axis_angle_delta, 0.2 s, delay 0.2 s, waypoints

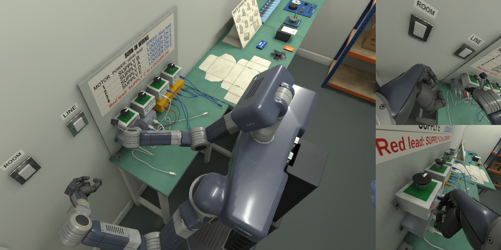R 594 -10 201, 45 -2 -89, 3 -100 4, 1, tips 14 36 106, 18 58 110, 7 45 63, -10 43 56, -22 42 51. L 496 315 371, 8 -87 -48, -94 -23 26, 11, tips 17 -28 106, 17 -66 108, 7 -43 74, -10 -40 66, -21 -39 60. Base. Camera 30 464 1216, 28 -51 -81, -86 -51 2

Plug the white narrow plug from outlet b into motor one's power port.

right position: 0.2 0.0 0.0; rotation: -0.11 -0.36 -0.92 6.0; gripper: 0.0; thumb: 0.7 2.3 -1.6; index: 0.6 -2.4 -1.9; middle: 0.0 0.0 0.0; ring: 0.0 0.0 0.0; little: 0.0 -0.1 0.0
left position: 0.0 0.0 0.0; rotation: 0.50 0.19 0.84 0.6; gripper: 1.2; thumb: 0.0 0.0 0.0; index: 0.0 0.0 0.0; middle: 0.0 0.0 0.0; ring: 0.0 0.0 0.0; little: 0.0 0.0 0.0
base: 0.0 0.0 0.0
